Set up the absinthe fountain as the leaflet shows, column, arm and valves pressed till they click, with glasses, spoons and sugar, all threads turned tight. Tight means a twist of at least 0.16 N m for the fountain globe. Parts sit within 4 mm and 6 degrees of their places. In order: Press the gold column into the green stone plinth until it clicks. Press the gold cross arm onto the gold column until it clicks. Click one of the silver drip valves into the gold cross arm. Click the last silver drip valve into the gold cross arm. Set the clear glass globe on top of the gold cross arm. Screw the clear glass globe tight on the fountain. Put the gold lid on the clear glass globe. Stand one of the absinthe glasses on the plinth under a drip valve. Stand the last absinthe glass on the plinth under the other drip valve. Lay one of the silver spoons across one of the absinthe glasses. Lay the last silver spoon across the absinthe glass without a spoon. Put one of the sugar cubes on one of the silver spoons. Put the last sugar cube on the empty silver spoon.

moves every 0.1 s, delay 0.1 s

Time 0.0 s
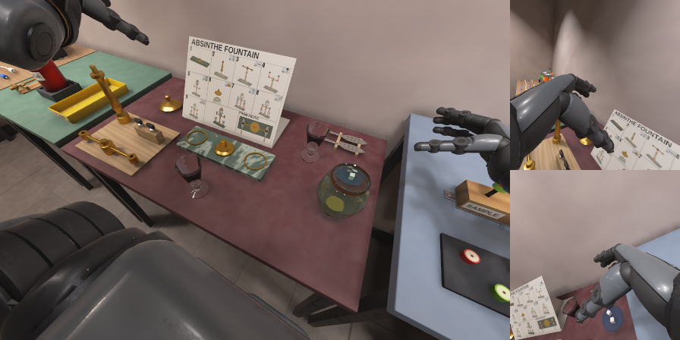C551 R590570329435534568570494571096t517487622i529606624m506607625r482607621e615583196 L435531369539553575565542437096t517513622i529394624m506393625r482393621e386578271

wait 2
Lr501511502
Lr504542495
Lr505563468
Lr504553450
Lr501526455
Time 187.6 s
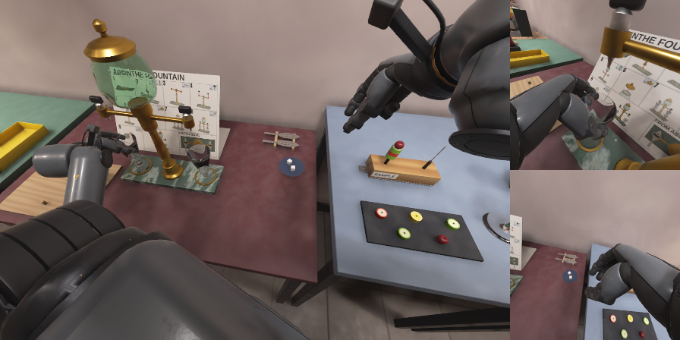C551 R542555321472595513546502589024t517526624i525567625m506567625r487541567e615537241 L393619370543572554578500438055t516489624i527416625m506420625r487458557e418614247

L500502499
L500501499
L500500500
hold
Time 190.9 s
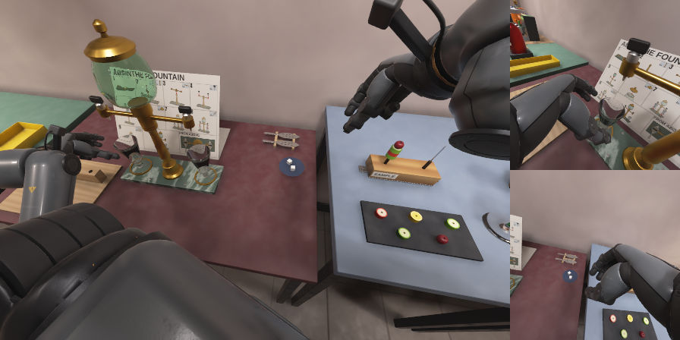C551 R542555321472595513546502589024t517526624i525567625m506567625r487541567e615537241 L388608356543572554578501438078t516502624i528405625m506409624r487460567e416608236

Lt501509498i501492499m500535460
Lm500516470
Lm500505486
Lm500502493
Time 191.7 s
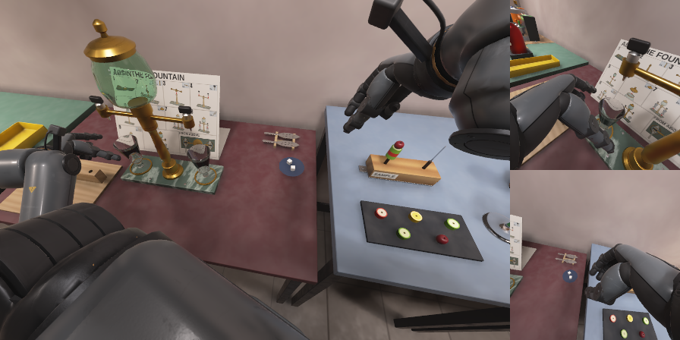C551 R542555321472595513546502589024t517526624i525567625m506567625r487541567e615537241 L388608356543572554578501438071t517513622i529396624m506456575r487460567e416608236

R500477500e500478500 L500477500e500478500
R500473499e499476500 L500473499e498477500
R500474499e500477500 L500474500e498478500
R500478500e500478500 L500478500e500479500
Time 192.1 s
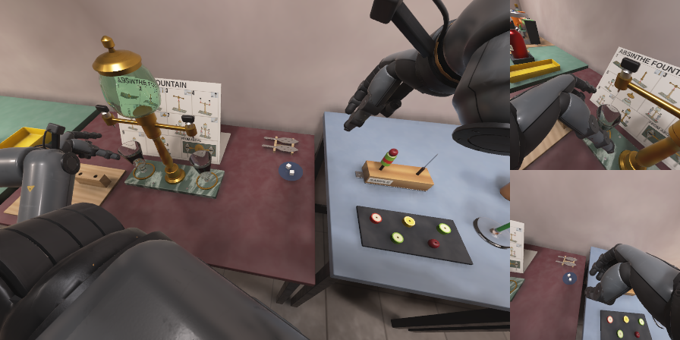C551 R542554321472595513546501589024t517526624i525567625m506567625r487541567e615537241 L388607356543572555578501438071t517513622i529396624m506456575r487460567e415608236

R500480500e500480500 L500481500e501479499
R500480500e500480500 L500480500e501479499
R500481500e500480500 L500481500e501479499
R500486500e501482499 L500486500e503481499
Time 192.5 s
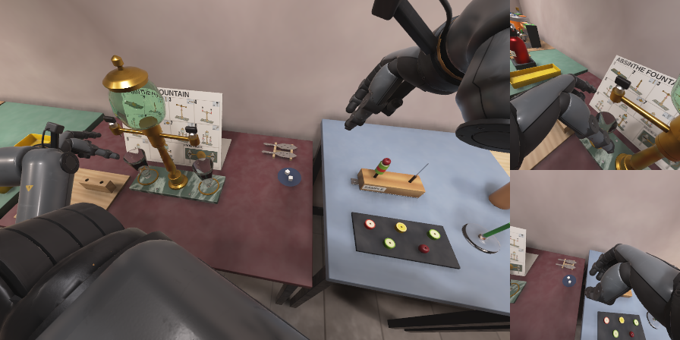C551 R542553321472595513546502589024t517526624i525567625m506567625r487541567e615537241 L388607356543572555578501438071t517513622i529396624m506456575r487460567e415608236

L500494500
R501499500
hold
hold
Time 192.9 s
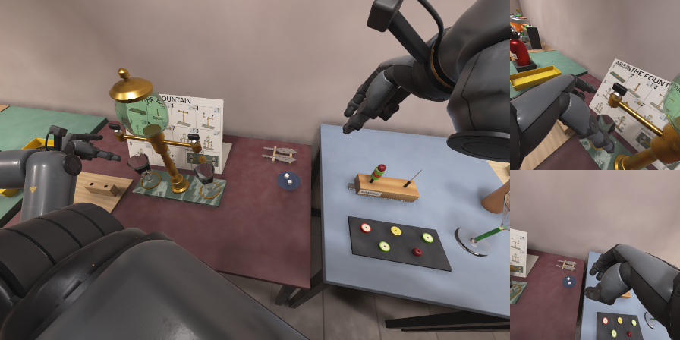C551 R542555321472595513546502589024t517526624i525567625m506567625r487541567e615538241 L388609356543572554578500438071t517513622i529396624m506456575r487460567e416608236

hold
L504505496500501501500t500497501i500503501
L509514492t500492502i499508501
L516526486500502501500t500489502i499511501
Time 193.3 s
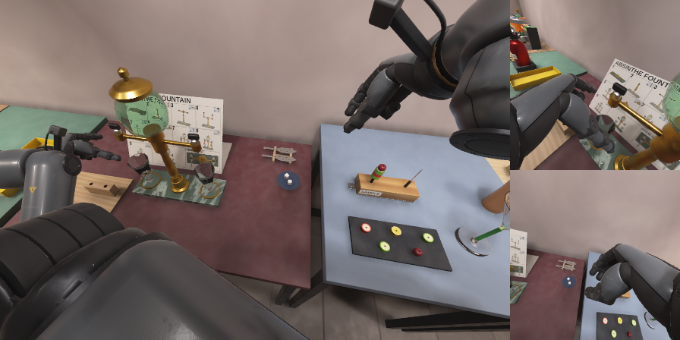C551 R542555321472595513546502589024t517526624i525567625m506567625r487541567e616538241 L389609356543572554578501437070t517513622i529397624m506456575r487460567e417609235

L522535481499502502500t500490501i499510500
L526539478498502503500t500490498e525494470
L529539478498503504500t500490493i500505493e517485466
L531539478497504504500t500489488i500509488e512481468
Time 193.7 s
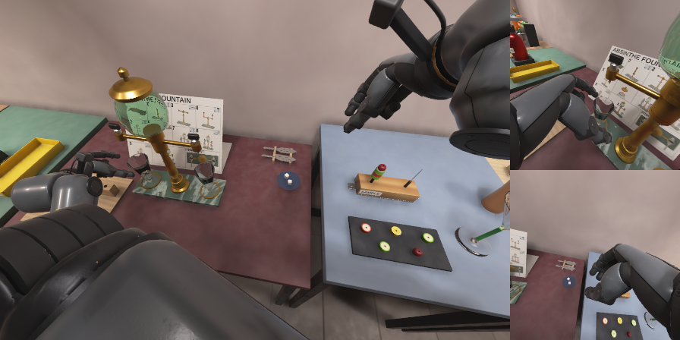C551 R542555321472595513546502589024t517526624i525567625m506567625r487541567e615538241 L397623348542574552576502435051t517500624i527410626m506456575r487460567e427609225

L533538479497504505500t500488486i500511485e509481472
L536536481496504505500t500489490i500510489e506481476
L540533482496505505500t500499500i500499500e505484481
L543529483495507506500t500497499i500503499m500500499r500500499e503486486
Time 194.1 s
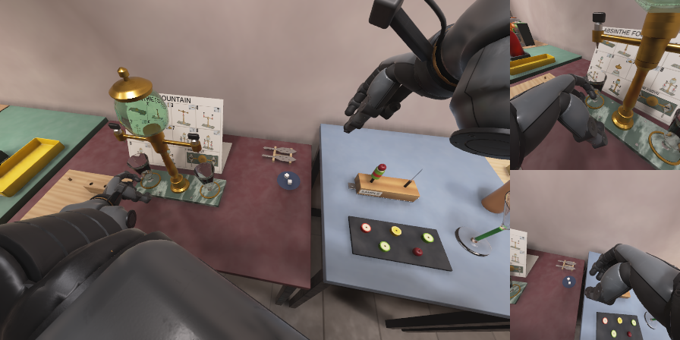C551 R542555321472595513546502589024t517526624i525567625m506567625r487541567e615538241 L411640339538580546572505431029t517485610i527423611m506456575r487460567e432601213

L546526485495508507500t500498498i500503498m500500501r500500501e500489490
L549521488495509507500t500498496i500503496r500500501e494491495
L551517491494511507500t500499498i500501498m500500501e487495501
L552512495494512506500t500498499i500502499r500500499e477498508
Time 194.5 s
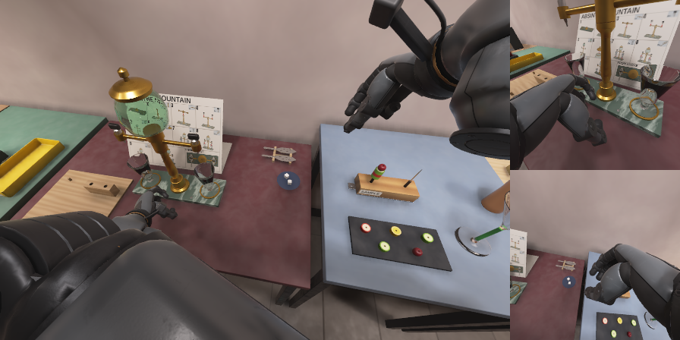C551 R542555321472595513546502589024t517526624i525567625m506567625r487541567e615538241 L431651332534587536564507423025t518482608i527425609m506456575r487460567e433597208

L554508498494513506500t500494499i499506498m500500497r500500497e467502517
L554504501494515506500t500499500i500501500m500500499r500500499e461506529
L554501504494516506500t500496500i500503500m500500499r500500499e469514536
L554499510495516505500t500502501i500498502m500500501r500500501e482523542
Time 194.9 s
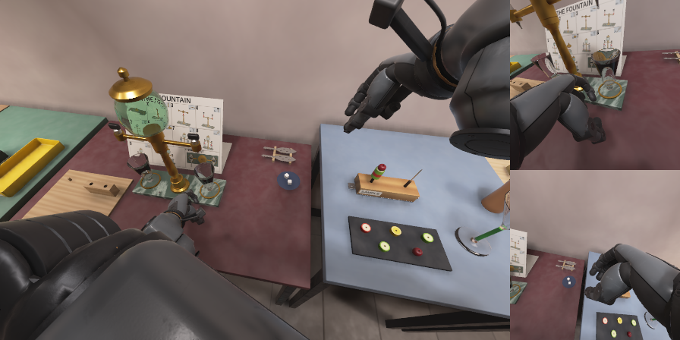C551 R542555321472595513546502589024t517526624i525567625m506567625r487541567e615538241 L454655331531592522547505412020t518479607i526429607m506456574r487460565e422598215

R500500500 L553497515495516505500i500499501m500500501r500500501e492529548
L551497521496516504500e499531554
L548497527497515503500e506530557
L544498533497513502500e511526559
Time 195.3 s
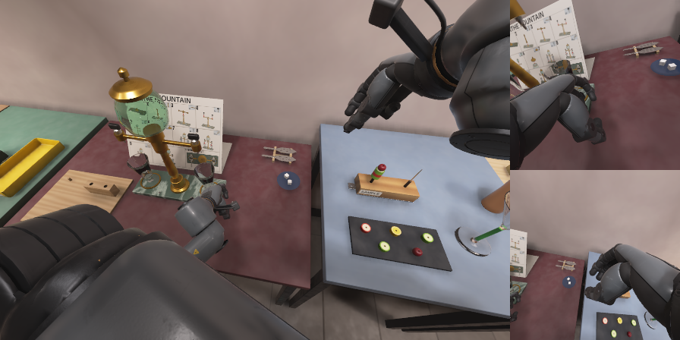C551 R542555321472595513546501589024t517526624i525567625m506567625r487541567e615538241 L477655336528596508525501403022t518480608i526427609m506456575r487460566e417609235

L540500538498511501500e516521559
L535502543499509500500e519517556
L531504546500507500500e521513553
L528505547500505500500e523508550
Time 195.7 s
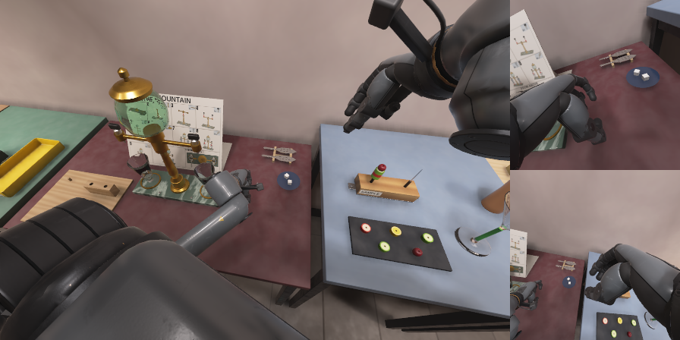C551 R542555321472595513546501589024t517526624i525567625m506567625r487541567e615538241 L495655352527596501508498400022t518481608i526427609m506456575r487460566e424619260

L525505548500503500500e524504546
L523506549501502499500e525500544
L522506550501501499500
L522506551
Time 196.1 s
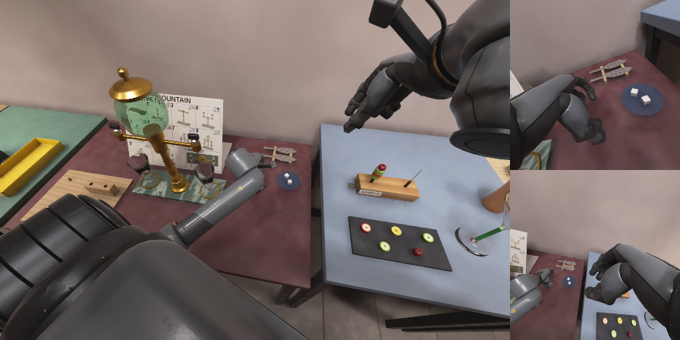C551 R542555321472595513546501589024t517526624i525567625m506567625r487541567e615538241 L506658372527596498502498400022t518481608i526427609m506456575r487460566e435621281

L521506551
L521507550
L521507549
L520506547
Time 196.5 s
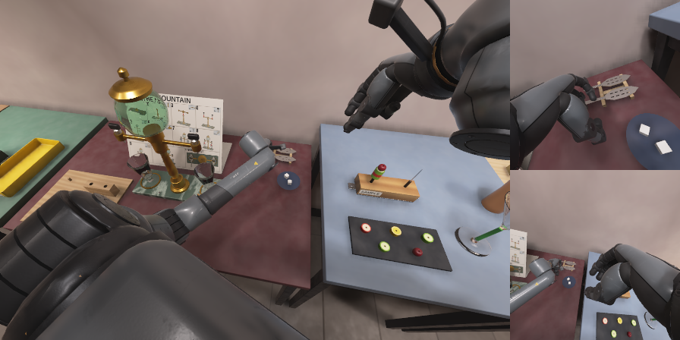C551 R542555321472595513546501589024t517526624i525567625m506567625r487541567e615538241 L516661394527596498502497400022t518481608i526427609m506456575r487460566e448617299

L518505543501499500500
L514503534
L510502523501499500500
L505502511
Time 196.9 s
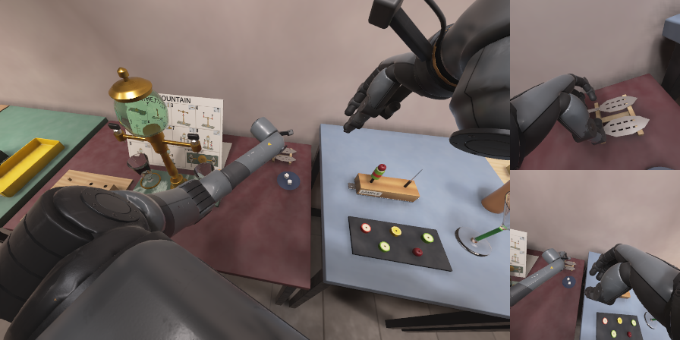C551 R542555321472595513546502589024t517526624i525567625m506567625r487541567e615538241 L523663412527596498502497400023t518481608i526427609m506456575r487460566e463608313

hold
L500501500
hold
hold
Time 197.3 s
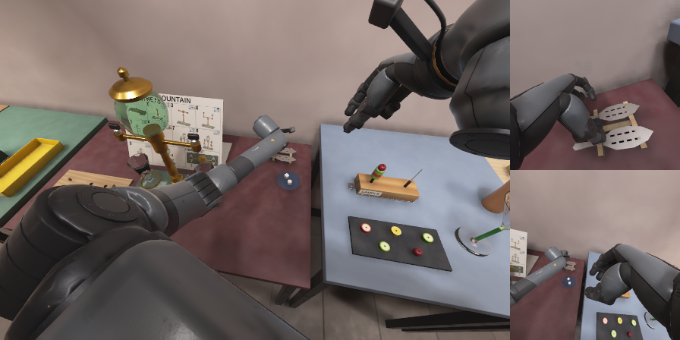C551 R542555321472595513546501589024t517526624i525567625m506567625r487541567e615538241 L525663415527596499503498400023t518481608i526427609m506456575r487460566e466606315

hold
L502504500
L504509500
L508516499
L511520500
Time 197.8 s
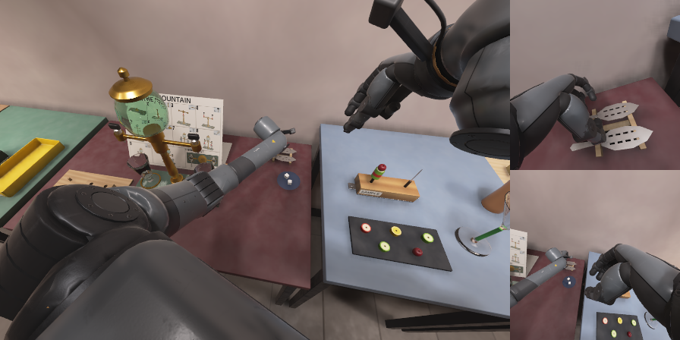C551 R542555321472595513546502589024t517526624i525567625m506567625r487541567e615538241 L526665415527596499503498400023t518481608i526427609m506456575r487460566e467605315

L510518500499500500500
L507511500
L503505499
hold
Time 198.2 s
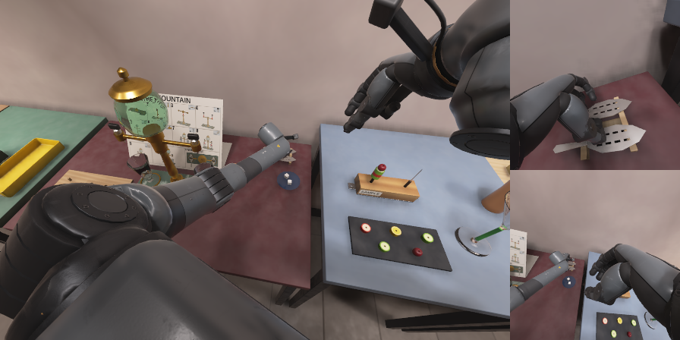C551 R542555321472595513546502589024t517526624i525567625m506567625r487541567e615538241 L530673415527596498503497400022t518481608i526427609m506456575r487460566e473603316

hold
Lt500497500i500503500
Lt500495500i500505500
hold
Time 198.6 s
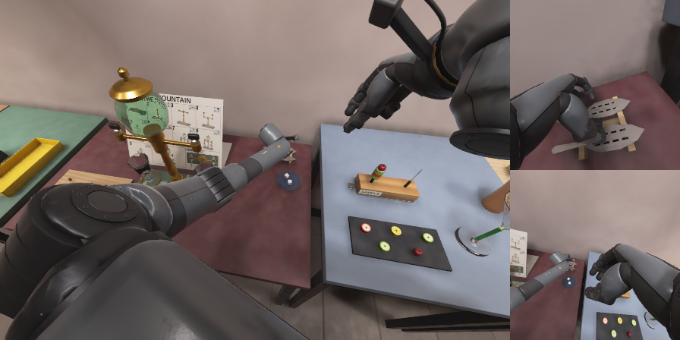C551 R542555321472595513546502589024t517526624i525567625m506567625r487541567e615538241 L530673415527596498503497400022t518480608i526428609m506456575r487460566e474603317

Li500505500
Li500505500
Lt499498500i499505500
Lt500501499i500501499
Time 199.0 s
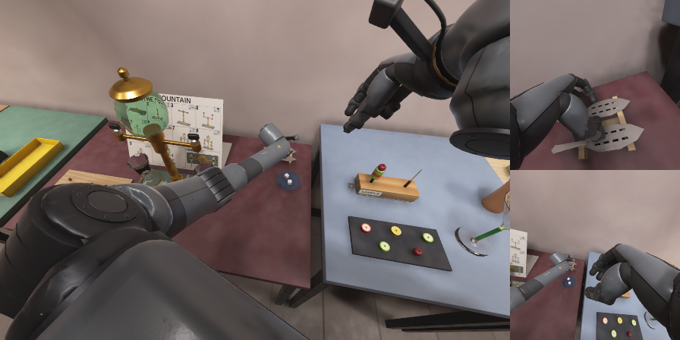C551 R542555321472595513546502589024t517526624i525567625m506567625r487541567e615538241 L530673415527596498503497400015t518476608i526433609m506456575r487460566e474603317

Lt500498499i500503498m500500498r500500498
Lm500500497r500500497
Lt500496499i500504499
Lm500500497r500500497
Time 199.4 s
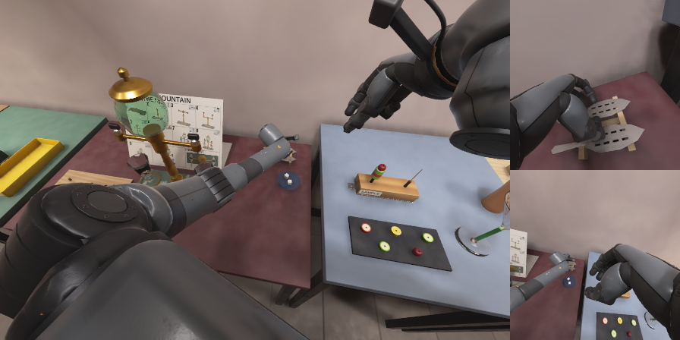C551 R542555321472595513546502589024t517526624i525567625m506567625r487541567e615538241 L530673415527596498503497400015t518476608i526434609m506456573r487460565e474603316

Lm500500497r500500497
Lt500498499m500500497
L500500501t500496499i499506498m500500497r500500497
L500494501t500495498i499507497m500500497
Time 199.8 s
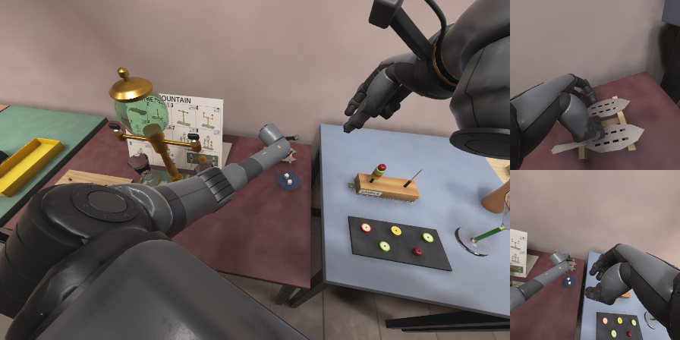C551 R542555321472595513546501589024t517526624i525567625m506567625r487541567e615538241 L530673415527596498503497400015t518476608i526433609m506456570r487460561e474603317

L500487500t500496498m500500497r500499497
L500482500t501498498i500504498m500500497
L499482498500499500500t501498499m500500499r500498499
L495486491500497500500r500499501e484510493
